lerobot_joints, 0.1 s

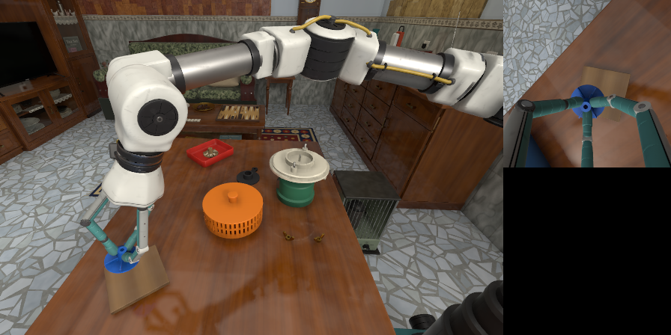R joints 109 15 -108 55 -82 65 23, 799 -4 105, 36 8 -93, -88 -28 -37, 10, tips 0 -13 198, 9 5 198, -9 6 198. Torso joints 259. Base. Camera 549 249 470, 4 -83 -56, -100 -5 0
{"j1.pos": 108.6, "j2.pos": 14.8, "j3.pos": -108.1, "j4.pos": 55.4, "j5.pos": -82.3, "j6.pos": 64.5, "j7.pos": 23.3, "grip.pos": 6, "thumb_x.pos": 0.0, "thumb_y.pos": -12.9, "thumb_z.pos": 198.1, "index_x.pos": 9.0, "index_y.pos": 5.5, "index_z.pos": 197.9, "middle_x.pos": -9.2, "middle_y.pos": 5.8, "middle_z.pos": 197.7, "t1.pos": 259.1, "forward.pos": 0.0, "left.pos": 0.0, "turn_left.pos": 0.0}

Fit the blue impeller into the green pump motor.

{"j1.pos": 115.9, "j2.pos": 26.2, "j3.pos": -110.8, "j4.pos": 79.0, "j5.pos": -92.7, "j6.pos": 57.3, "j7.pos": 41.5, "grip.pos": 0, "thumb_x.pos": 0.0, "thumb_y.pos": -3.1, "thumb_z.pos": 194.7, "index_x.pos": -3.3, "index_y.pos": -2.3, "index_z.pos": 192.9, "middle_x.pos": 2.8, "middle_y.pos": -3.2, "middle_z.pos": 192.7, "t1.pos": 259.1, "forward.pos": 0.0, "left.pos": 0.1, "turn_left.pos": 0.0}
